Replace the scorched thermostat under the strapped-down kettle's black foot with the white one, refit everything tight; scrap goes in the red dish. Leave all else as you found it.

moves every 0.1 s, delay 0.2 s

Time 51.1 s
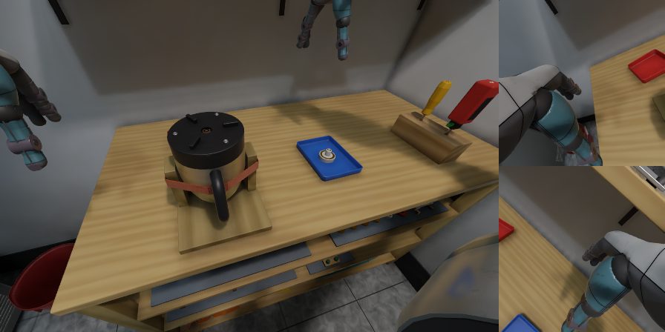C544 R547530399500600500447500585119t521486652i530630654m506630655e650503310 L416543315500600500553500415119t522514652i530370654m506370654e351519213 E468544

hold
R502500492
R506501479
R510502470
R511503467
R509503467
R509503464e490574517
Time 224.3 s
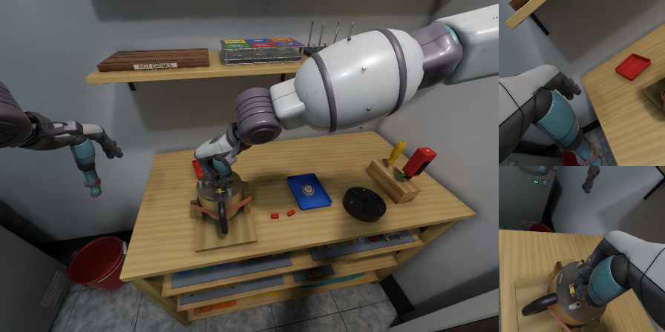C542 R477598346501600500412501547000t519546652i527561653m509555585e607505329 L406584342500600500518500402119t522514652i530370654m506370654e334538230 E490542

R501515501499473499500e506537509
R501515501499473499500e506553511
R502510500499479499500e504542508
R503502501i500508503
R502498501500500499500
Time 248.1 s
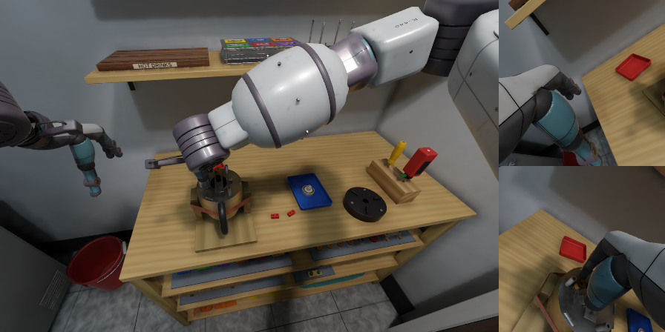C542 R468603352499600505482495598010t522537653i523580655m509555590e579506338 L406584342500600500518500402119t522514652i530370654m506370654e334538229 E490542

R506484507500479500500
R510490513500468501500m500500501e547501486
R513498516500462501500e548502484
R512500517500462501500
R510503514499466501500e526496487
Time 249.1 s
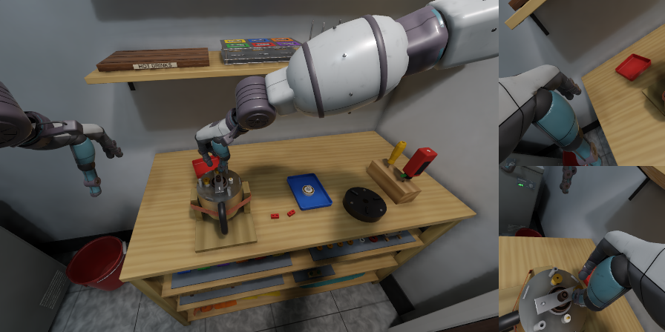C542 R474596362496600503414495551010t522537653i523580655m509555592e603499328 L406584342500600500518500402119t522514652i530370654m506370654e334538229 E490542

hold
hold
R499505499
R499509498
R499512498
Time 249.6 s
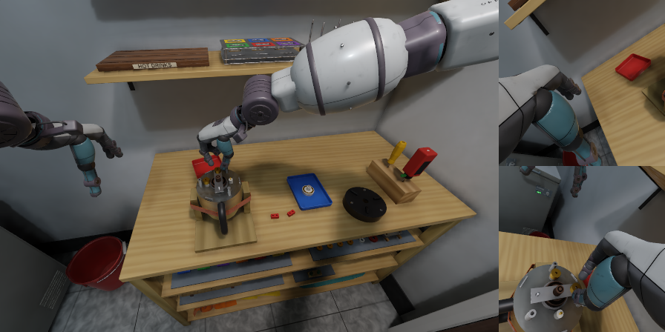C542 R475596363495600502409494541010t522537653i523580655m509555592e604500328 L406584342500600500518500402119t522514652i530370654m506370654e334538229 E490542

R500510500
R500508500
R500505500
hold
hold
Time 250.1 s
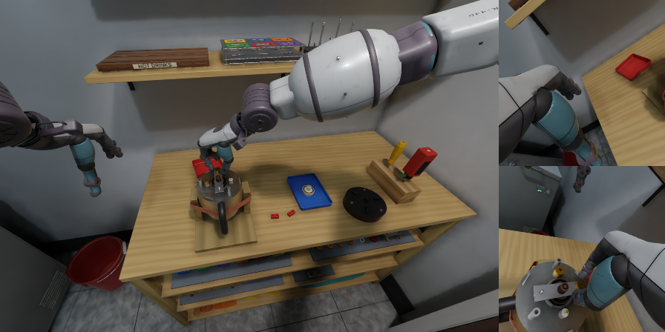C542 R474601363495600502409494541010t522537653i523580655m509555592e603503329 L406584342500600500518500402119t522514652i530370654m506370654e334538229 E490542

Ri500497500
Rt500504500i501494500
Rt500505500i501493500
Ri501493500
Rt500503499i501495498
Rt501509497i502490496m500500497
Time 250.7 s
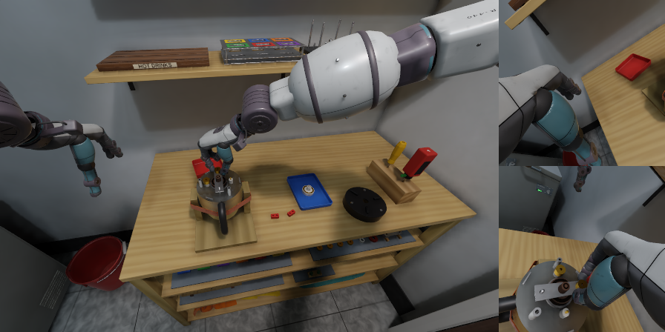C542 R474602363495600502409494541007t522538654i524576656m509555592e603503329 L406584342500600500518500402119t522514652i530370654m506370654e334538229 E490542

Rt501513496i502487495m500499496
Rt501510497i501491497
Rt501507498i500494498m500500496
Rm500500496
Rm500500496
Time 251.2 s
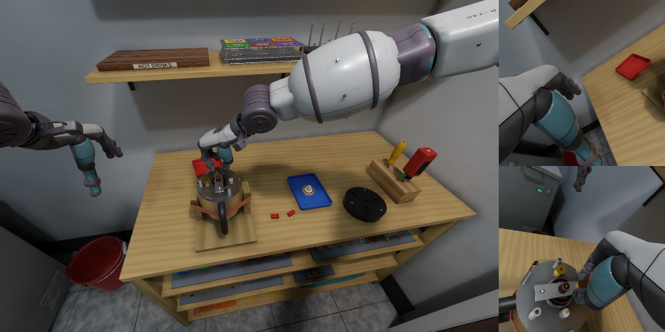C542 R474602363495600502409494541005t521539653i524574655m509554589e603503329 L406584342500600500518500402119t522514652i530370654m506370654e334538229 E490542

Rm500500496
hold
Rm500500496
R500498500
R500497500
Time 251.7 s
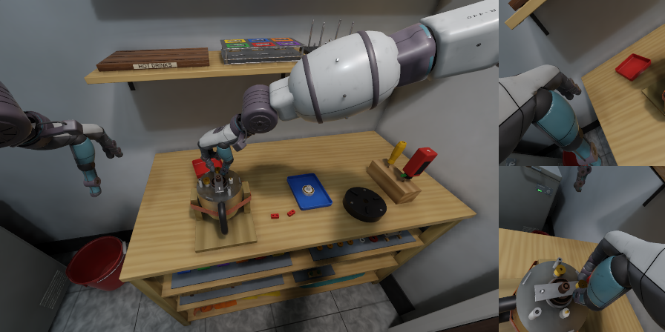C542 R474602363495600502409494541006t521538653i524574655m509554583e603503329 L406584342500600500518500402119t522514652i530370654m506370654e334538229 E490542

R500495500m500501499
R500494500e498493498
R500493500e498493498
R500493499500502499500
R503493498500507499500
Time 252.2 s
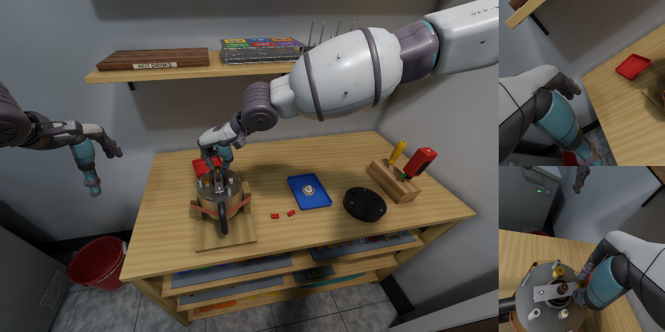C542 R474600363495600502409494541006t521539653i524574655m509555580e604501329 L406584342500600500518500402119t522514652i530370654m506370654e334538229 E490542

R506496495499515500500
R510498492499524500500e513519500
R512499491500531499500t502508498i501492498
R513500491501535500500t502510498i501491498m500500499
R512500490501537500500t502511497i502490497e492506506
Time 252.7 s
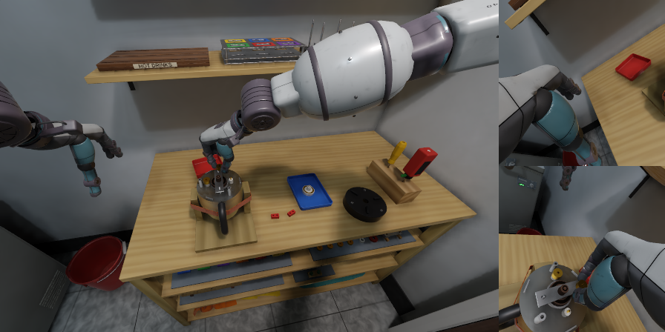C542 R477597361496600502419496558006t521539653i524574655m509555580e607503328 L406584342500600500518500402119t522514652i530370654m506370654e334538229 E490542

R511500490501536499500t501512497i502488496e483498508
R510502490501533499500t501513497i502486496e477495509
R508506493501524499500t502514496i502486496e480500509
R506511495500514498500
R503506499500506499500
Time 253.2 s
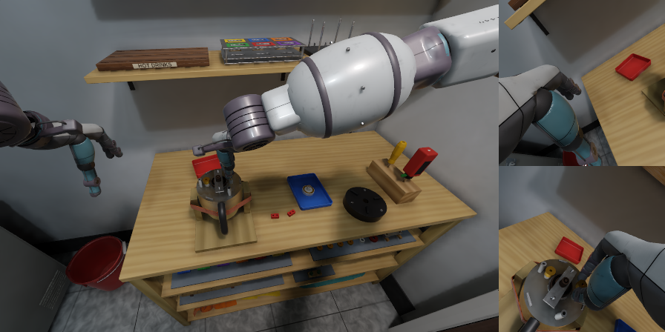C542 R483597356497600505469494595005t522539653i524574655m509555579e603505330 L406584342500600500518500402119t522514652i530370654m506370654e334538229 E490542

Rt501512497i502488496m500501499
R500500500500500499500t501507498i501492497
Rt501506499i501494498
R499500499m500500501
R499501500500501499500
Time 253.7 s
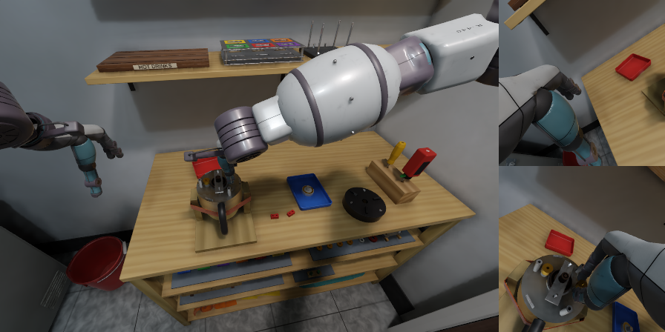C542 R485601356499600505481495598006t522539653i524574655m509556578e599508333 L406585342500600500518500402119t522514652i530370654m506370654e334538229 E490542

R499502501
R499503501
R500504500
R500504500
R501504500
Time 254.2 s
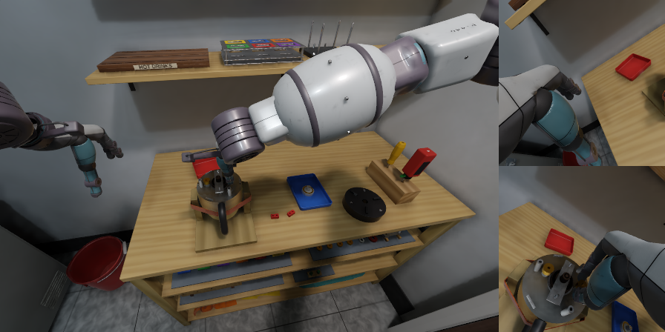C542 R484601356500600505482495598006t522539653i524574655m509556579e598508333 L406585342500600500518500402119t522514652i530370654m506370654e334538229 E490542

R500505500
R500504500
hold
hold
Rt500505499i500495499
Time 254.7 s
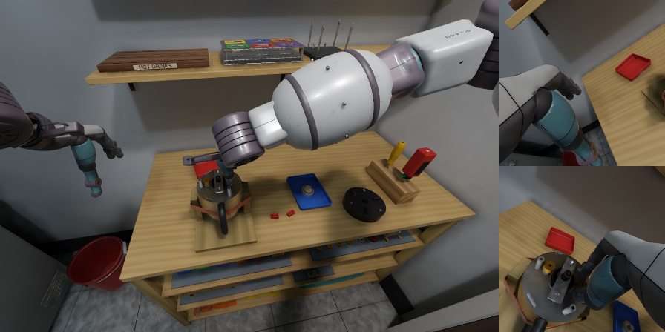C542 R485604356500600505482495598006t522539653i524574655m509556579e598510334 L406585342500600500518500402119t522514652i530370654m506370654e334538229 E490542

Rt500501500i500499500
Rt500499500i501500500
Ri500501500
Rt500499500
Rt501499500i500501500
Rt501497500i500503500
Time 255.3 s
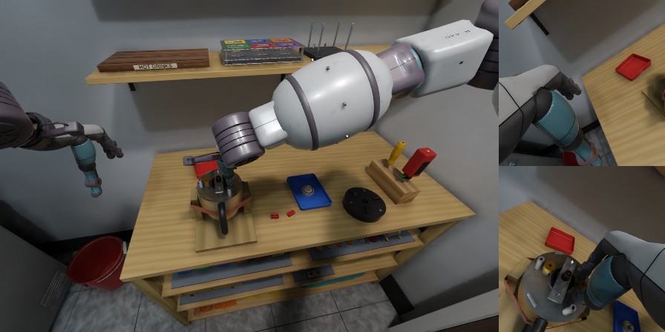C542 R485603356500600505482495598008t522538654i524576655m509556579e598510334 L406585342500600500518500402119t522514652i530370654m506370654e334538229 E490542

R500501500
Rt500499500m500500502
Rt499501500m500496505
Rm500499505
Rm500499509
hold
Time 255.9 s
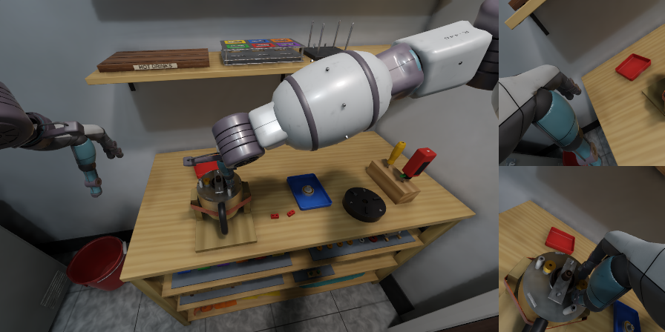C542 R485604356500600505482495598012t522535654i524579655m509555581e598510334 L406585342500600500518500402119t522514652i530370654m506370654e334538229 E490542

Rm500500506
hold
Rm500500503
Li499500500m500510500
Li496500500m500536493
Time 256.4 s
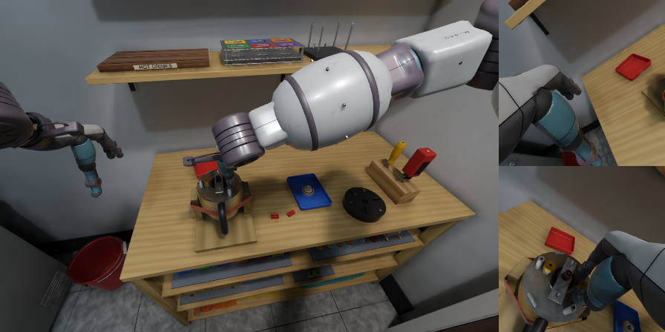C542 R485604356500600505482495598010t521536654i524579655m509554591e598510334 L406585342500600500518500402119t522514652i530370654m506370654e334538229 E490542

Li493500499m501564468
Li493500499m502560447
Lm503537448
hold
hold
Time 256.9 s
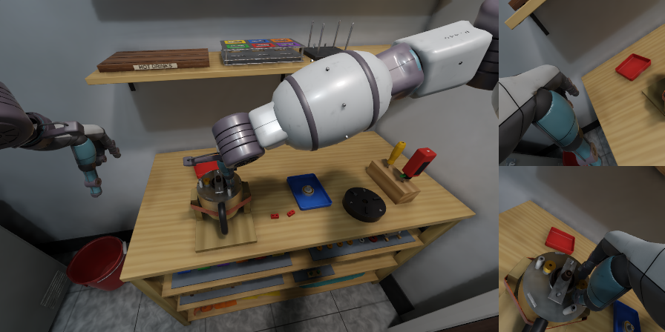C542 R485604356500600505482495598010t521536654i524579655m509554593e598510334 L406585342500600500518500402089t522514652i523371653m507439613e334538229 E490542

Lm500501497
hold
hold
R500489500 L513502502t500498501i500507502
R501478500e503486494 L528504504t500495501
R508471502e513481489 L543506506
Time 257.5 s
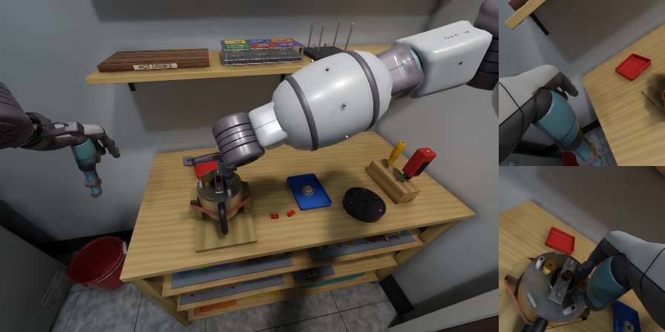C542 R485604356500600505482495598010t521536654i524579655m509554593e598510334 L406585342500600500519500402086t522514652i522371653m508445593e334538229 E490542

R520474504499500500500e525485484 L551507507t500494501
R538479509e542491476 L557507508t500494502i500507502m500500499
R553487512498500500500e554502470 L560509508t500500501i500501500
R560489514498500500500e559508465 L560508509500501501500t499500500i500501500
R561490513498500500500e559509461 L560508509t500493501i500508501m500500498
